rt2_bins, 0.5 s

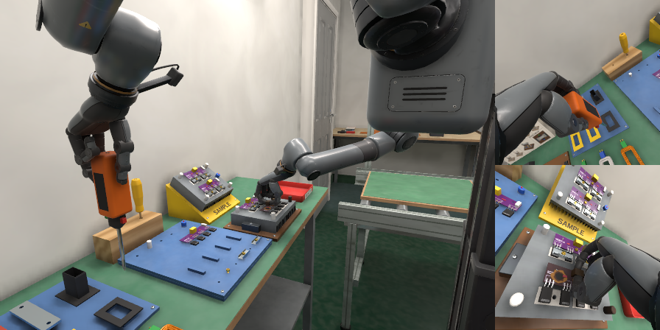R 470 -158 44, 0 1 -100, 97 -24 0, 1, tips 17 32 107, 25 57 108, 6 43 72, -13 40 64. L 484 389 289, -3 -2 -100, -100 -9 3, 35, tips 15 -20 124, 26 -71 125, 6 -73 124, -14 -43 57. Base. Camera 38 665 414, 51 -82 -24, -85 -52 -2

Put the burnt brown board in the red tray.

0 132 102 154 128 128 128 255 128 129 128 128 126 128 128 128 124 128 128 124 128 128 128 128 128 128 202 127 128 128 128 128 128 128 128 128 128 128 128 128 128 128
